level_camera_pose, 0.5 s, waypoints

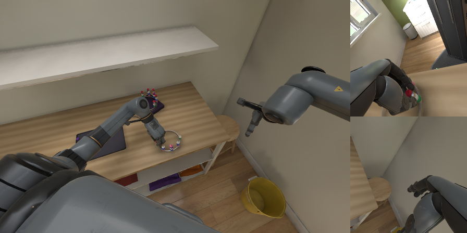R 305 427 309, 0 100 0, 61 0 79, 96, tips 17 -13 122, 29 106 123, 6 107 125, -18 107 121. L -100 651 352, -1 100 -1, -77 0 64, 12, tips 16 -33 124, 25 -62 125, 6 -61 125, -13 -42 57. Camera 1500, 0 78 62, 100 0 0
R576607327500600500561500579096t500500500i500500500m500500500r500500500 L475663338499600499423500564012t500500500i500500500m500500500r500500500

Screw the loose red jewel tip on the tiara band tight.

L475663337499600500403499475020t500504500i500497500m500495500r500502509
